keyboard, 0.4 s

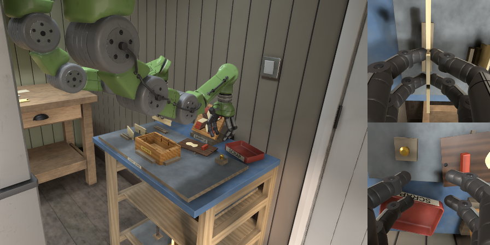R 179 428 1020, 0 100 0, -75 0 67, 41, tips 18 -29 147, 18 29 147, -18 29 147, -18 -29 147. L -93 440 1269, 1 100 0, -73 1 -68, 0, tips 18 6 146, 18 -9 146, -18 -8 146, -18 7 146. Base. Camera 1347, 2 35 94, 100 -5 0

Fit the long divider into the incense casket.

L> d1 r15 s86
